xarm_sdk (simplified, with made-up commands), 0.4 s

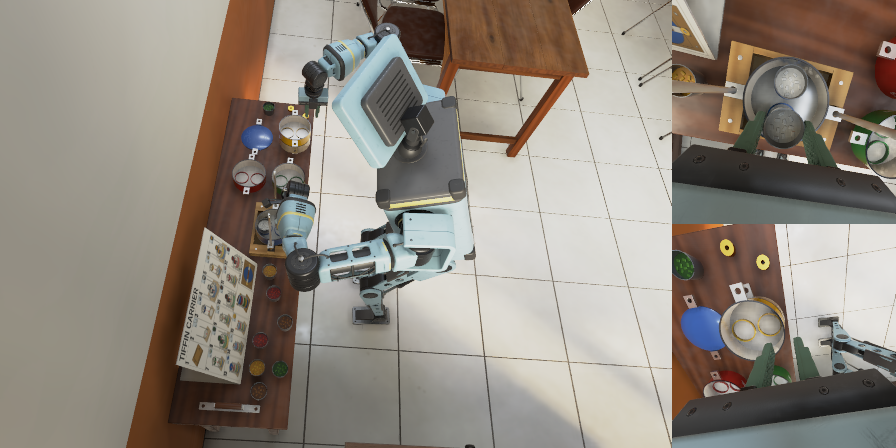R 393 -399 176, 0 0 -100, -100 -8 0, 28. L 472 42 92, 26 1 -97, 0 -100 -1, 51. Base. Camera 383 841 1586, -7 -47 -88, -99 -4 10
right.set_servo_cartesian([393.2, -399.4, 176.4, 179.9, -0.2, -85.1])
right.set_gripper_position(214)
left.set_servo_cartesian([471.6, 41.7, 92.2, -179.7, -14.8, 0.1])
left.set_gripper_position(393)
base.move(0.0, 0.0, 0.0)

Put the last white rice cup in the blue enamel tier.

right.set_servo_cartesian([393.1, -399.5, 176.1, 179.9, -0.3, -85.1])
left.set_servo_cartesian([469.6, 42.1, 52.8, -179.7, -14.8, 0.1])
left.set_gripper_position(359)
base.move(0.0, 0.1, 0.0)
